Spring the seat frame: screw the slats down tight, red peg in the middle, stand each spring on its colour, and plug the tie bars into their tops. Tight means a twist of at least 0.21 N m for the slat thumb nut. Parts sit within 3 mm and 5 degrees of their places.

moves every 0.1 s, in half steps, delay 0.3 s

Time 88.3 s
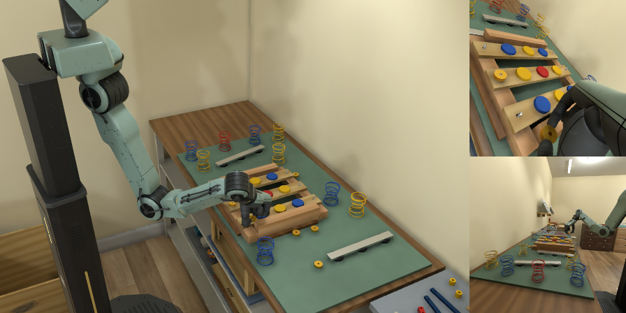C532 R514754559500600499557501582011t523535628i523576631m508554576r487551568e429736561

R496514511
hold
hold
hold
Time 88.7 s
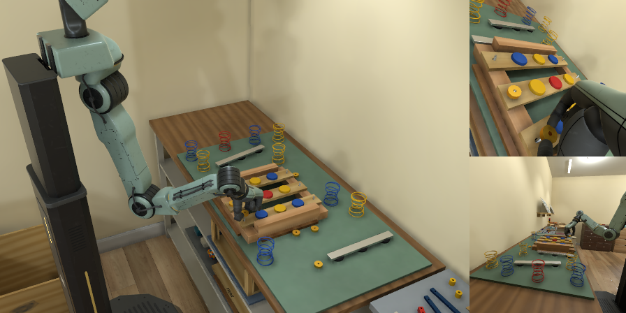C532 R510758568500600500557500582011t523535628i523576631m508554576r487551568e424738565

R500504497
R501508494
R499508496
R499508498
R500508500
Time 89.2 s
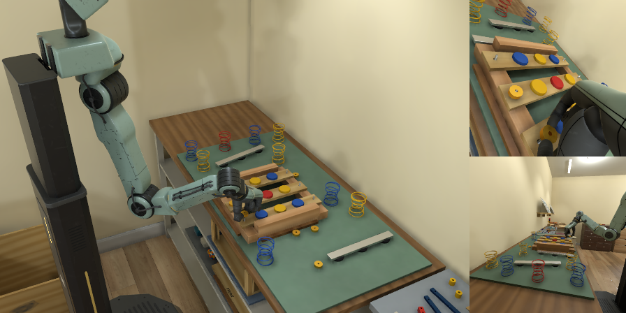C532 R510759568500600500557500582011t523535628i523576631m508554576r487551568e424738565

R500508500
R500510500
R500510500
R500508500
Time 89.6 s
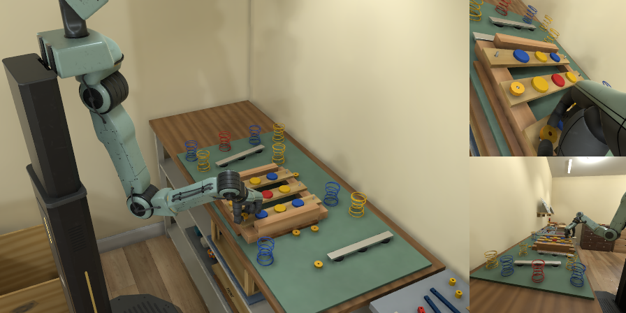C532 R510761568500600500557500582011t523535628i523576631m508554576r487551568e423738565

R500506500
hold
hold
Rt499502499i501494497r500501500
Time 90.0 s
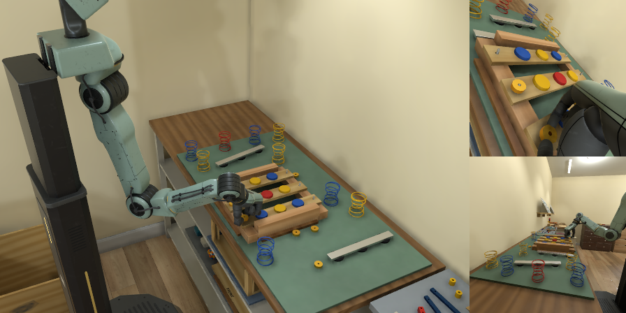C532 R510763568500600500557500582011t523535628i523576631m508554576r487551568e422738565

R499502498500498500500t500501500i501498499r500501500
R500502500500486500500t500499500i500501500r500499500
R498502501500472500500r500499500
R500502503500466500500t500499500
R498500501500468500500t500498500i500501500
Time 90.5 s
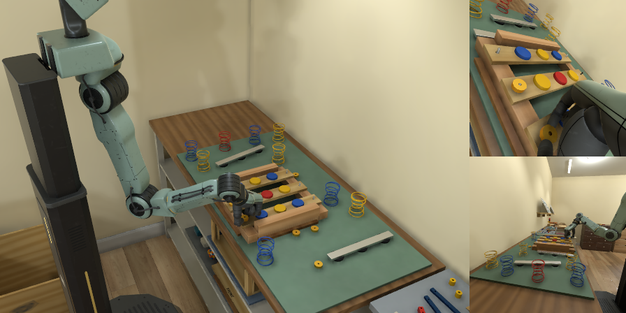C532 R510763568500600500555500583011t523535629i524577631m508554576r487552568e423738565

R481498495500480500500t500496500i500503500
R471498489i499504500
R504500482t500499500
R545500480
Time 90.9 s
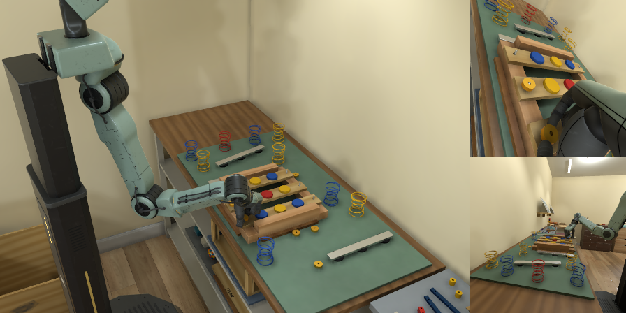C532 R510763568500600500534500594014t523533629i523578631m508554576r487551568e428737563

R550500499i500497499
R527500525
R481498535i500499499m500499504r500499503
R445498527m500499508r500499506
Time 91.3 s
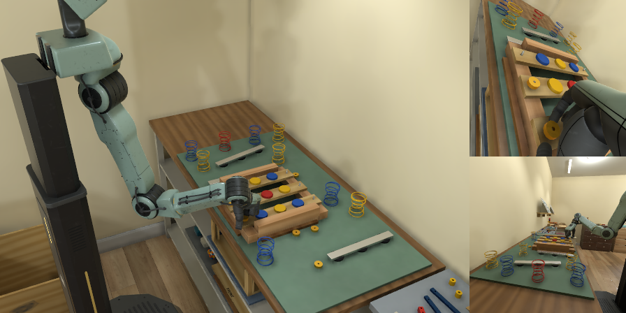C532 R512763565500600500533500594019t523531628i522584631m508554576r487551568e432736562

R449500499t501501500m500499508r500499506
R478500474t501502499r500499505
R524502466m500500504r500499505
R556502474m500500504r500499504
